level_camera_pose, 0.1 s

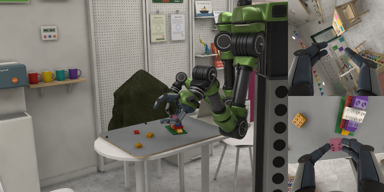R 165 546 2017, 2 100 0, 87 -2 50, 26, tips 0 -22 144, 12 22 146, -12 21 146. L 49 310 1179, -92 29 -26, 38 84 -39, 43, tips 0 30 145, 12 -29 146, -12 -29 146. Base. Camera 1422, -1 20 98, 100 4 0
R541636754502600500587498550026t500500500i500500500m500500500 L512577545408529474538584461043t500500500i500500500m500500500 B500500500

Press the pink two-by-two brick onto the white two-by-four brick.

R545638770503600501595497532011t500515494i500486496m500486495
